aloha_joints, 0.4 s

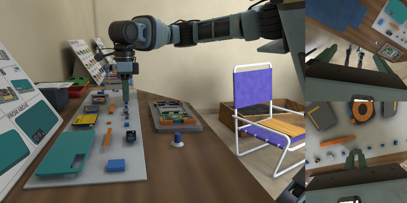R joints 102 68 -69 98 82 -93 44, 509 -428 28, 0 0 -100, -25 -97 0, 13. L joints 140 19 -74 86 -75 112 -108, 500 72 284, 0 0 -100, 0 -100 0, 110. Torso joints 320. Base. Camera 669 261 226, -33 -90 -30, -94 35 -1
[2.437, 0.330, -1.291, 1.499, -1.301, 1.953, -1.880, 1.00, 1.788, 1.179, -1.212, 1.710, 1.437, -1.617, 0.760, 0.12, 0.320, 0.000, 0.000, 0.000]

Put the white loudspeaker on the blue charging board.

[2.436, 0.330, -1.291, 1.500, -1.302, 1.952, -1.880, 1.00, 1.819, 1.215, -1.197, 1.816, 1.474, -1.664, 0.832, 0.10, 0.320, 0.000, 0.000, 0.000]
